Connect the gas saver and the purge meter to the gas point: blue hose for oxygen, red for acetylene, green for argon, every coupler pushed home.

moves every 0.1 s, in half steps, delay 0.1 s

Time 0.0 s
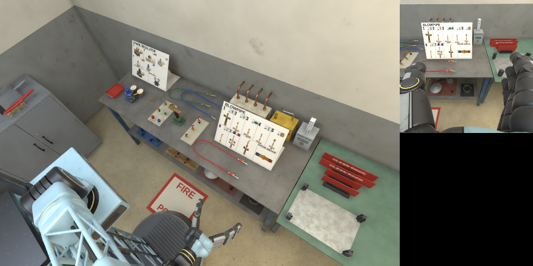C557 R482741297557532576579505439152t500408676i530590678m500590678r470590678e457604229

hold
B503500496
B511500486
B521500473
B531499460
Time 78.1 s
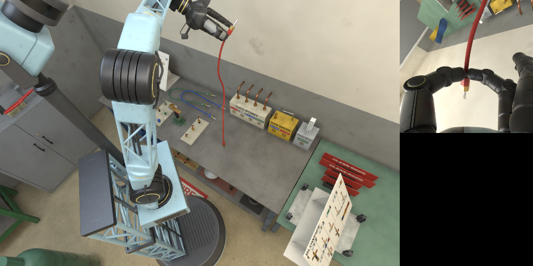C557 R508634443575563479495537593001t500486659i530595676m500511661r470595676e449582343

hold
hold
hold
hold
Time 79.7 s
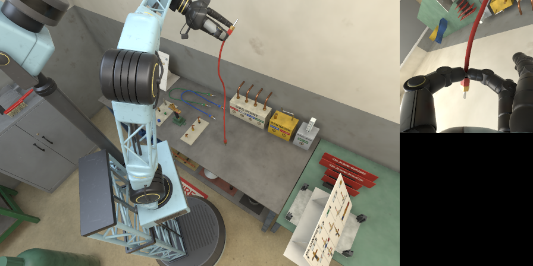C557 R508634443575563479495537593001t500486659i530595676m500511661r470595676e449582343

hold
hold
hold
hold
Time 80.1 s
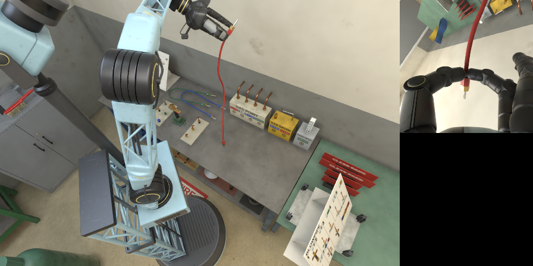C557 R508634443575563479495537593001t500486659i530595676m500511661r470595676e449582343

hold
hold
hold
hold
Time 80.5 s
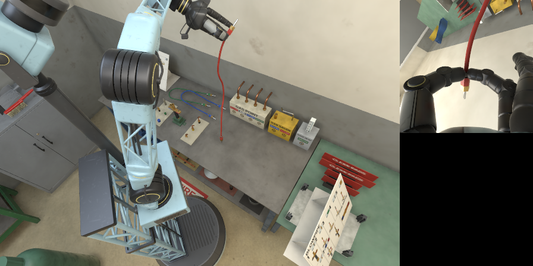C557 R508634443575563479495537593001t500486659i530595676m500511661r470595676e449582343

hold
hold
hold
hold
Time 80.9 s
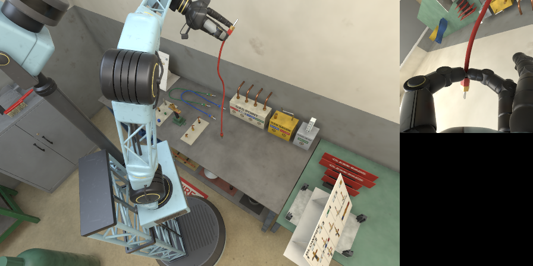C557 R508634443575563479495537593001t500486659i530595676m500511661r470595676e449582343

hold
hold
hold
hold
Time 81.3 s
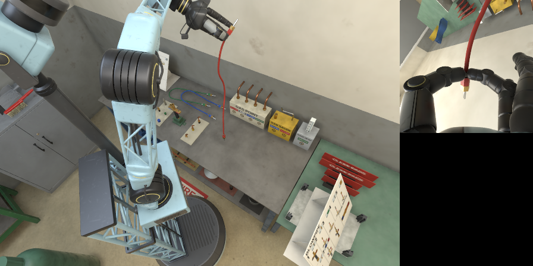C557 R508634443575563479495537593001t500486659i530595676m500511661r470595676e449582343

hold
hold
hold
hold
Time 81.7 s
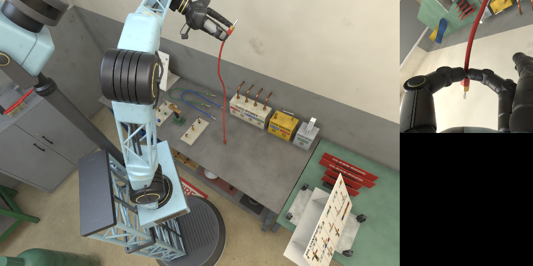C557 R508634443575563479495537593001t500486659i530595676m500511661r470595676e449582343

hold
Re512504500
Re523506500
Re531508500
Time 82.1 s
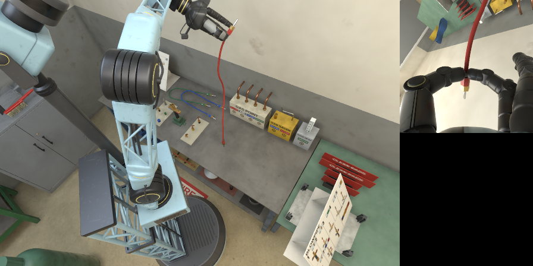C557 R508634443575563479495537593001t500486659i530595676m500511661r470595676e449582343

Re533510499
R498498499500498500500e523506493
R496496500500488500500e496496479
R489494498501480503500
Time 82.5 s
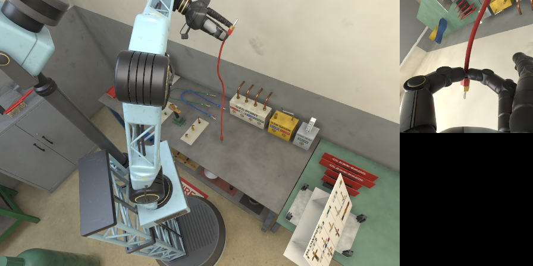C557 R508634443575563480493537593001t500486659i530595676m500511661r470595676e455583340

R484492495501478503500
R482494499500478504500e485492458
R479496499500476504500e517502456
R477496500499472506500e546512451
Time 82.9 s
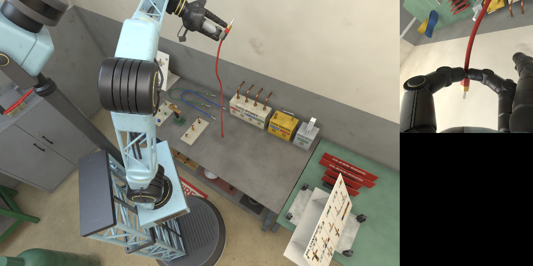C557 R505632443576564493477536590001t500486659i530595676m500511661r470595676e452582331

R472492497499468506500e550514448
R466494498498466508500e541512448
R462494501498464508500e544516450
R461494500498464508500e556524457
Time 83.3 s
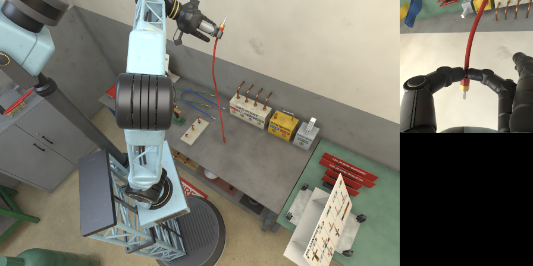C557 R499631444573567509457536583001t500486659i530595676m500511662r470595676e459584323

R462494498498466508500e562530463
R462496498495466509500
R460498501495464509500
R460498501495464509500
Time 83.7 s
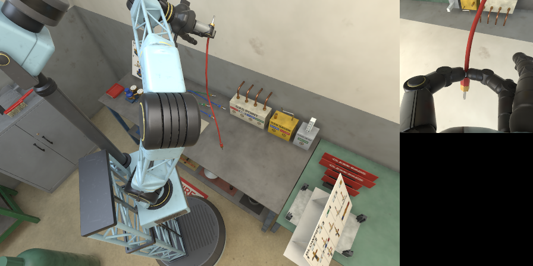C557 R489630444564572528432534565002t500486659i530595676m500511662r470595676e475592313

R461500500493464508500
R461500500493464508500
R460502501494464506500
R461502502494464506500
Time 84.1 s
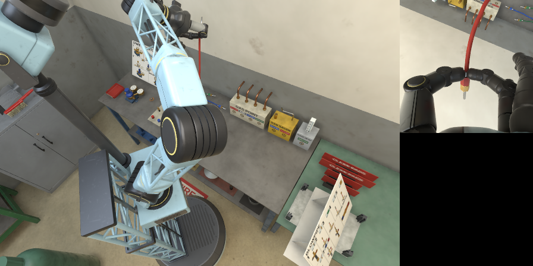C557 R480630444551576541416533543002t500486659i530595676m500511662r470595676e486599310

R462504501491464507500
R462506501491464507500
R461508502492464505500
R462510501491464504500
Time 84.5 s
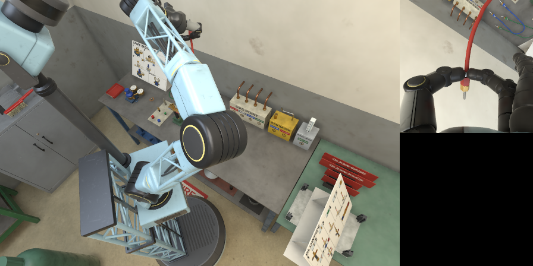C557 R471631445535580548407531517002t500486659i530595676m500511662r470595676e496606311

R462512501491464504500e544536524
R465516500491466504500e546538525
R469522500491466504500
R471528501491464504500
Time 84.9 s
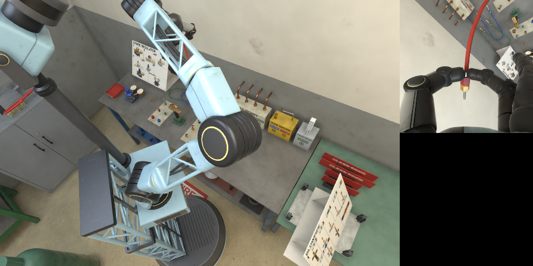C557 R464634445522583551405530493002t500486659i530595676m500511662r470595676e503611315

R474536501491464504500
R485550498492464505500
R493566496493466503500
R509578493495472504500e553570509
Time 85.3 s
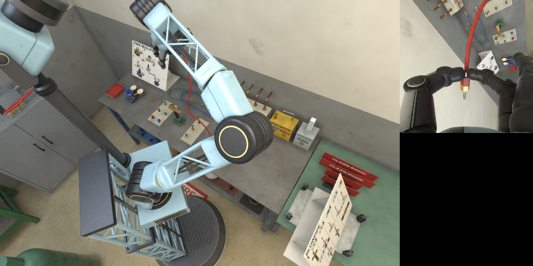C557 R458644445505587549411526463002t500486659i530595676m500511662r470595676e515624321

R520584493495480504500e552572499
R530586492497488505500e547570488
R535584493500494504500e540566480
R537582492500498504500e534562474
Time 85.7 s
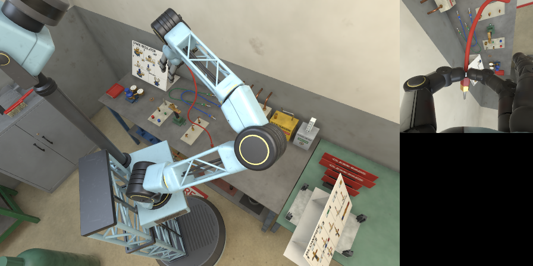C557 R461660444497588547416523452002t500486659i530595676m500511662r470595676e523636320

R542582492500502504500e529558471
R545582492500504504500e525556466
R546580490500506504500e522554464
R546578490501508503500e521554466
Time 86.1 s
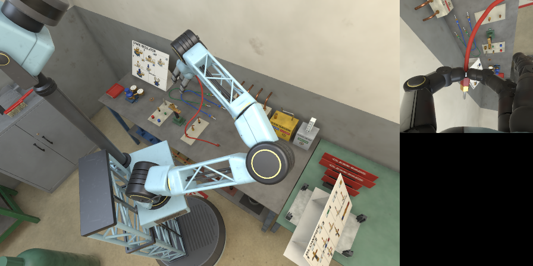C557 R470678443494588548415520452002t500486659i530595676m500511662r470595676e530649314

R545576492502508504500
R543570495501508503500
R538562495501508503500
R531548495e507532481
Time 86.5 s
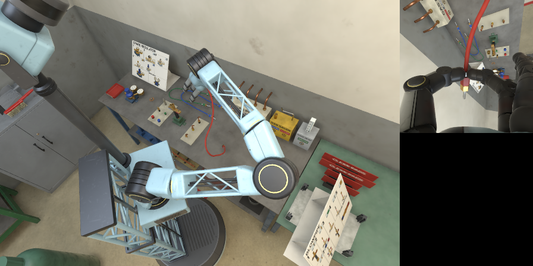C557 R481697441494587549411518458002t500486659i530595676m500511662r470595676e534662305

R522536495500504500500e505526487
R513518498
hold
hold
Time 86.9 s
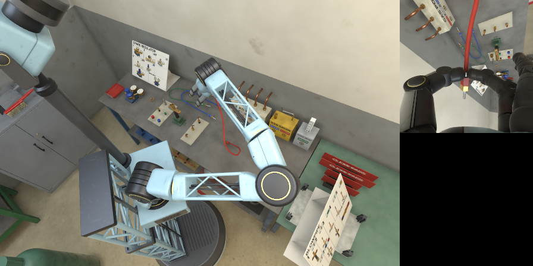C557 R485703440495587549410517460002t500486659i530595676m500511662r470595676e535666303

hold
hold
hold
hold
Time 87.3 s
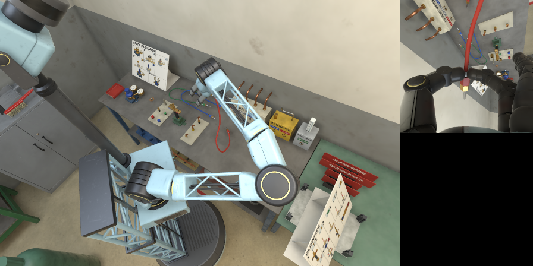C557 R485703440495587549410517460002t500486659i530595676m500511662r470595676e534665303

hold
hold
hold
hold
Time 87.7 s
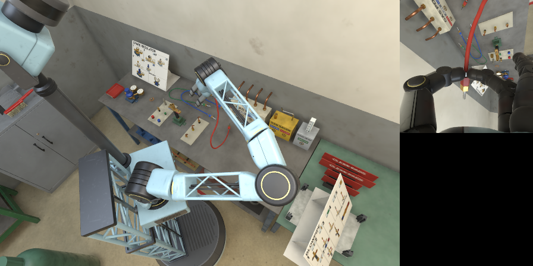C557 R485703440495587549410517460002t500486659i530595676m500511662r470595676e534665303

hold
hold
hold
hold
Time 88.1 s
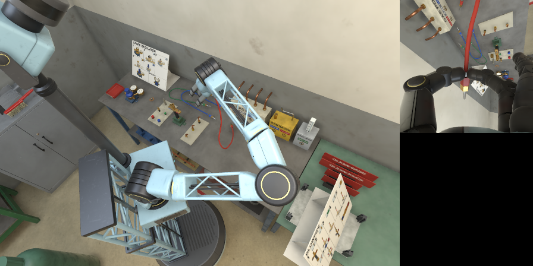C557 R485703440495587549410517460002t500486659i530595676m500511662r470595676e534665303

hold
hold
hold
hold
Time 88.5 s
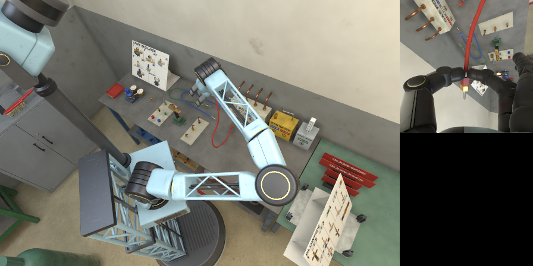C557 R485703440495587549410517460002t500486659i530595676m500511662r470595676e534665303

hold
hold
hold
hold
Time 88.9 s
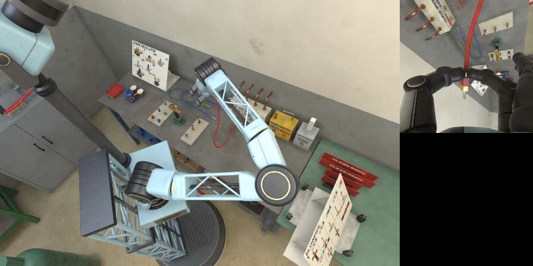C557 R485703440495587549410517460002t500486659i530595676m500511662r470595676e534665303

hold
hold
hold
R503514488497492501500
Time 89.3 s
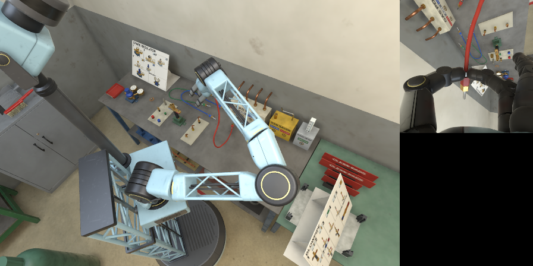C557 R485703440495587549410517460002t500486659i530595676m500511662r470595676e534665303

R504530477495482501500
R511546467493472503500
R514556462492468502500e513574478
R517564456490466501500e511574478
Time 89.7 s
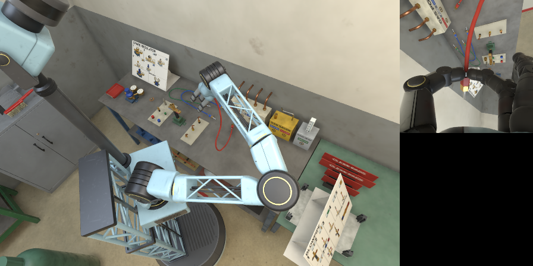C557 R486709436488588546415515449002t500486659i530595676m500511662r470595676e536673300

R518568455488466500500e508568479
R522572452487466499500
R523578453487466499500
R524578456485466498500e503552488
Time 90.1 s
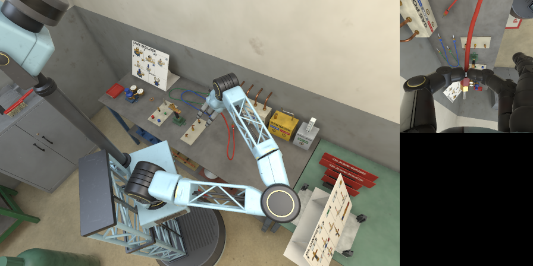C557 R489724426478591535431511428002t500486659i530595676m500511662r470595676e538688295

R526578457486468496500
R525580462487470495500
R523582462485472493500
R523584462486474492500e501528498
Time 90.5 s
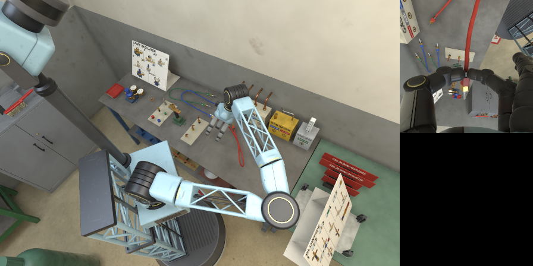C557 R495742417472594520451505413002t500486659i530595676m500511662r470595676e537698292

R522586467486476492500
R519586469486476492500
R515588474487476490500e503526511
R511590478490478489500e502534513
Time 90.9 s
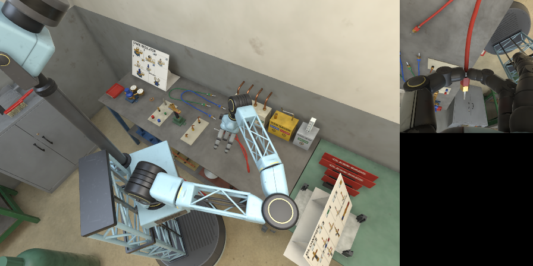C557 R500763408475597504472497404002t500486659i530595676m500511662r470595676e538706293

R508592484490480489500e503528518
R501592487489480487500e505522526
R496594491491480488500e505524531
R493594496491482488500e507524532
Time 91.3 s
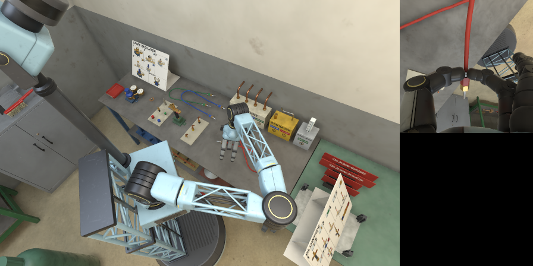C557 R501784404483598493487491401002t500486659i530595676m500511662r470595676e538713297

R491594499493482489500e505528538
R486594503493484489500e505532543
R484592504493486489500e503538546
R481592508496486488500e501540545
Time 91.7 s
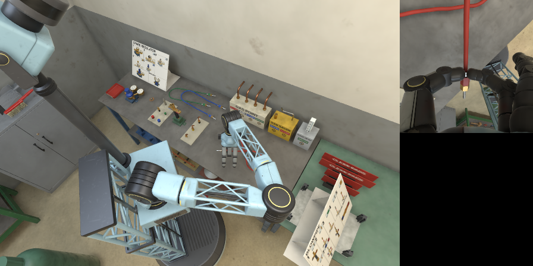C557 R499802404490599486498486401002t500486659i530595676m500511662r470595676e539718304

R478590510497486489500e500536547
R477580512498490492500e499536541
R479566511499492495500e497534533
R483552509500494496500e497526524
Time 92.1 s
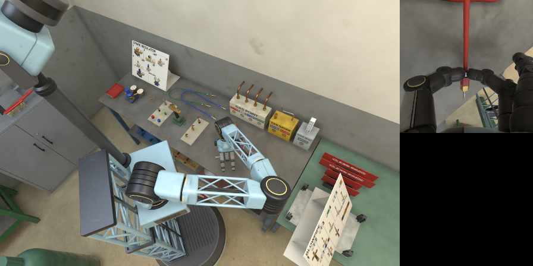C557 R495821406499598482506482402002t500486659i530595676m500510662r470595676e539726314

R487538506502496497500e496522514
R493520503
hold
hold
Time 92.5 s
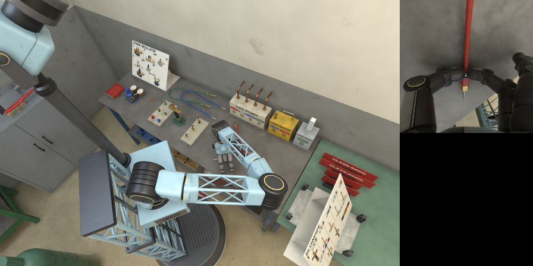C557 R492830407502598482509482402002t500486659i530595676m500510662r470595676e538731318

hold
hold
hold
hold
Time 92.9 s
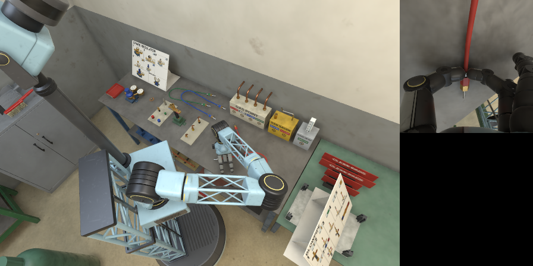C557 R492830407502598483509483402002t500486659i530595676m500510662r470595676e538731318

hold
hold
hold
hold
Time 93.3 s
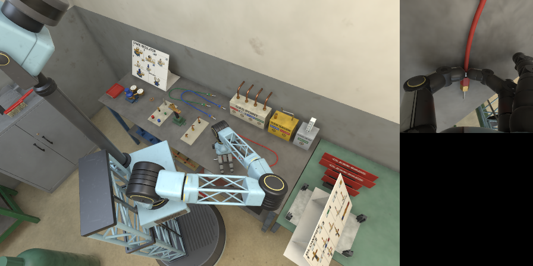C557 R492830407502598483509483402002t500486659i530595676m500511662r470595676e538731318

R500500500t500520485i500502499m500468475r500503499
R500502500t500508492i500514493m500484487r500514493
Rt500494498i500517491m500505496r500518490
Rt500489499i500520487m500513499r500521486
Rt500488500i500515489m500515501r500518487
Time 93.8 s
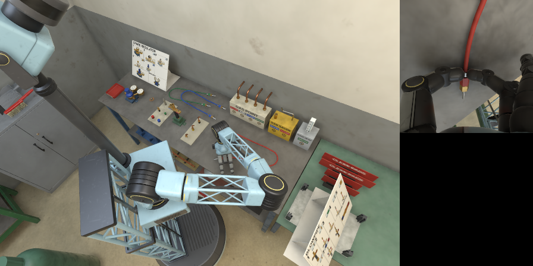C557 R492830407502598483509483402005t500483657i530609669m500512658r470609668e538731318

Ri500513490
Rt500497500m500504500r500506495
hold
R500502500504508500500m500499500
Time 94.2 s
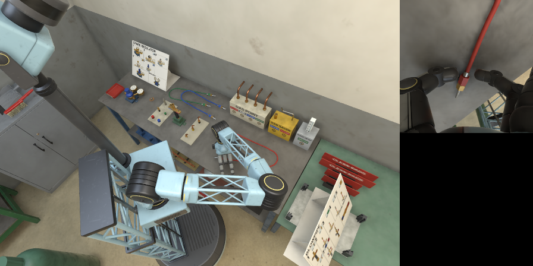C557 R492830407502598483509483402028t500474658i530624658m500524660r470624657e538731318

R499506497509516501500
R499508495512524500500e490522462
R499510495512526500500e487530455
R499508497512524500500e487528455
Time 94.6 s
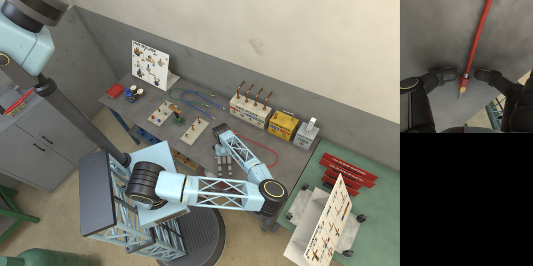C557 R492832407500599489496489401027t500474658i530624657m500524660r470625657e537733313

R499508497510522499500e488522465
R499510497508518498500e490518473
R500510496505512499500e493514477
Rt500500502m500498500
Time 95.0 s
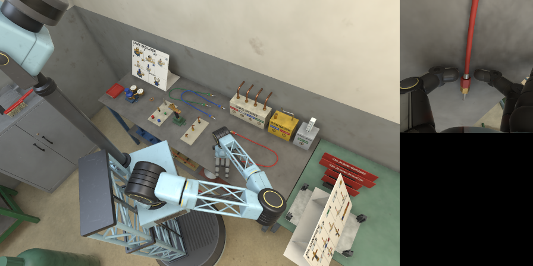C557 R492833406499600497481496402025t500475656i530624657m500523660r470625657e535738305

R501506498498502499500t500503501m500495500
R501506498
Rt500503501m500495500
Rt500503501m500496500
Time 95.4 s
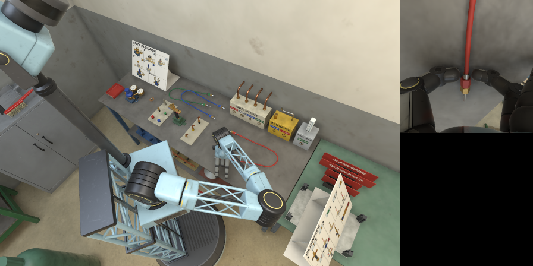C557 R492833406500600497479497402019t500477656i530624657m500519660r470625657e534739304

Rm500496500
Rt500503501m500496500
Rm500496501
Rt500503502m500496501
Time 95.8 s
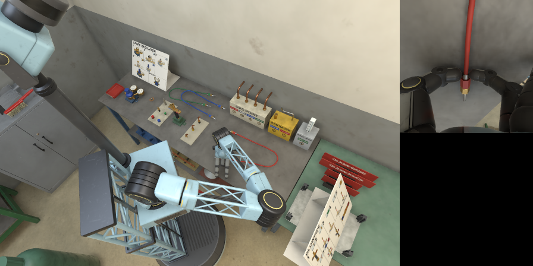C557 R492833406500600497479497402010t500480656i530624657m500514660r470625657e534739304

Rt500503501m500496500
Rt500502499m500495497r500499501
Rt500509495i500497503m500483489r500495505
Rt500518490i500493506m500471479r500493506
Rt500519489i500492506m500469477r500493506
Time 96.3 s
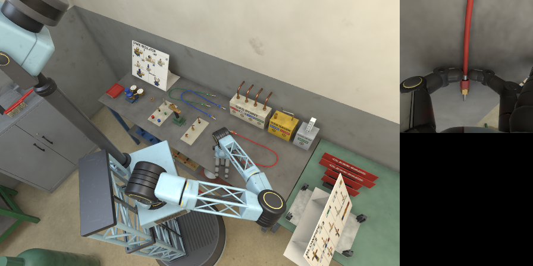C557 R492833406500600497479497402005t500482656i530623659m500511659r470622659e534739304

Ri500492506r500492506
Rt500519490i500492506r500492506
R500504500i500492505r500492506
Ri500492505r500492506
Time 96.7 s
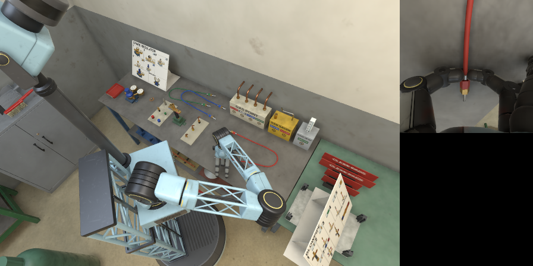C557 R492833406500600496479496402004t500484656i530614665m500511659r470616665e535739304

Rt500519489i500492505m500469477r500492505
R502502501503500499500i500492505r500492505
R507490500503508499500
R517472499504516498500i500492505m500468477r500492505e497496477
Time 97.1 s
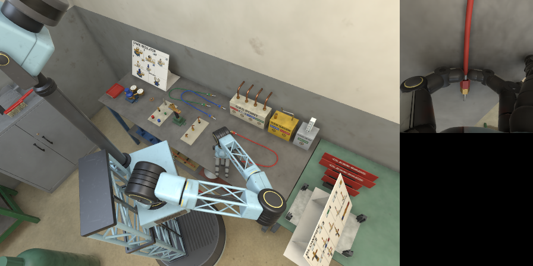C557 R492832406499600495477495403004t500484656i530609669m500511659r470610668e535738305

R539456493502524497500i500492505m500468476r500492505e499486467
R563446489500528496500t500519488i500492505r500492505e501474463
R582446488499530495500t500520488i500492504m500468476r500493504e503464467
R592448490498532496500e503464472
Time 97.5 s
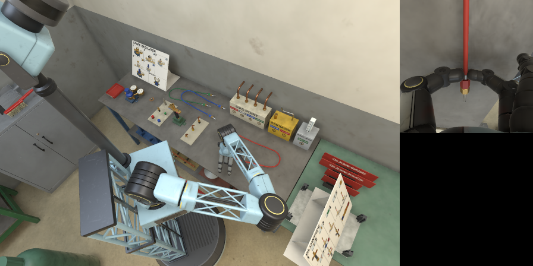C557 R505821404502600495458497409003t500484656i530599675m500511659r470601674e535733298

R596454492496534495500e503468479
R595460494494536494500i500498501r500498501e504472489
R582470500494536494500e505480503
R567478505496536495500e505488508
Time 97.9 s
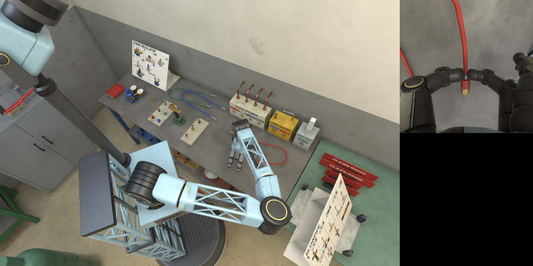C557 R524813402503600491435495424003t500484656i530595676m500511660r470598675e535728295

R551484512496536495500e506494517
R537490515496536495500e505500522
R524496522498538496500e504508528
R513502524497538498500e504510528
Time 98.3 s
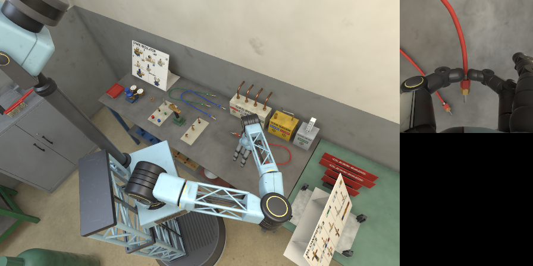C557 R533810405502599488419495442003t500484656i530595676m500511660r470598675e536727298

R501506529498536499500e503516534
R494508534499536497500e501522533
R487510537499538497500e499528537
R482512538500538500500
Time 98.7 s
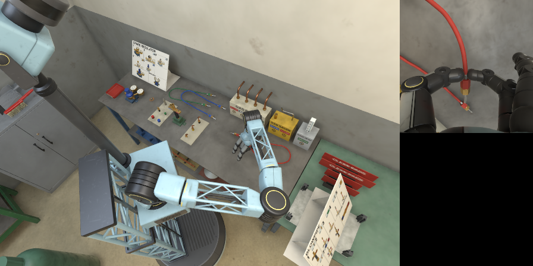C557 R532812412499599487405495471003t500484656i530595676m500511660r470598675e537732307

R475514541502536501500
R472516544503536499500e495530539
R469516547503536499500e494532541
R466518549502538501500e491536542
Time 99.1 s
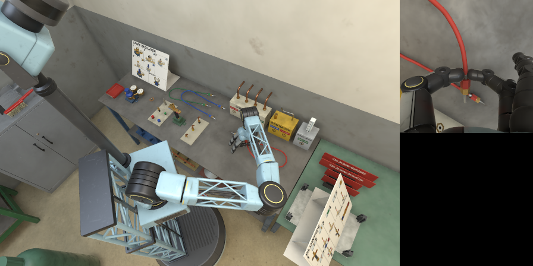C557 R527815421496599488400495495003t500484656i530595676m500511660r470598675e536736313

R464518553503538499500e495522544
R463518557504536500500e503496546
R466514561507536500500e503494546
R465512566508536498500e496514546
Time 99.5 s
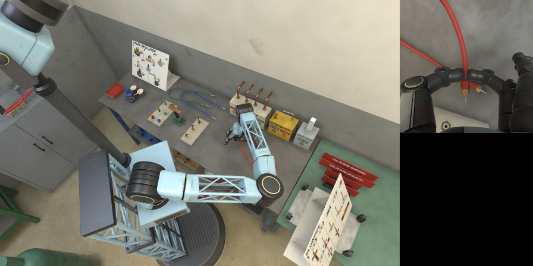C557 R519819434492599492404494526003t500484656i530595676m500511660r470598675e536740325

R464510576508536498500e488530551
R464508588510534499500e494502564
R460504595511530497500e500478574
R460500595509524496500e494486580
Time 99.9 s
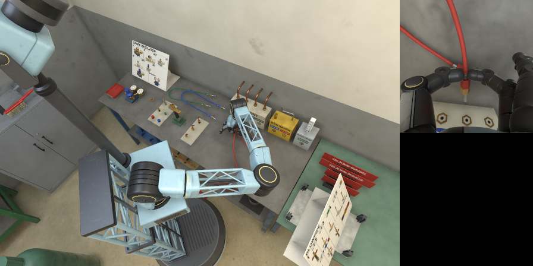C557 R512821450492600499412494547003t500484656i530595676m500511660r470598675e534742335

R459498587507518497500e487502576
R460498579505514499500e484506570
R465498563503508499500e484504558
R472498546503506499500e487502546
